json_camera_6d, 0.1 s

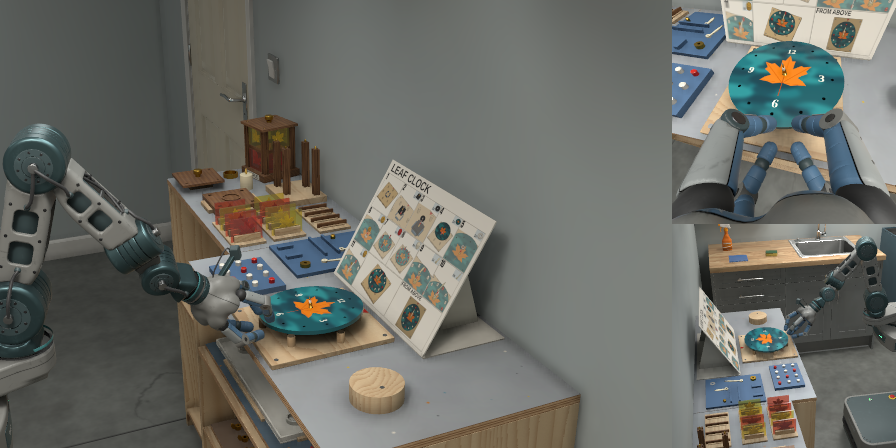R -156 192 1721, 61 42 67, 5 82 -57, 34, tips 0 -27 157, 27 0 157, 0 27 157, -27 0 158. Base. Camera 871, 0 -93 -38
{"arm": {"position": [-0.156, 0.192, 1.721], "rotation": [0.788, -0.387, -0.478, 0.055, 0.818, -0.572], "gripper": 0.034, "thumb": [0.000, -0.027, 0.157], "index": [0.027, 0.000, 0.157], "middle": [0.000, 0.027, 0.157], "ring": [-0.027, 0.000, 0.158]}, "base": [0.000, 0.000, 0.000]}

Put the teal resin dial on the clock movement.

{"arm": {"position": [-0.160, 0.180, 1.714], "rotation": [0.818, -0.367, -0.443, 0.023, 0.790, -0.612], "gripper": 0.034, "thumb": [0.000, -0.026, 0.157], "index": [0.027, 0.000, 0.157], "middle": [0.000, 0.027, 0.157], "ring": [-0.027, 0.000, 0.158]}, "base": [0.000, 0.000, 0.000]}
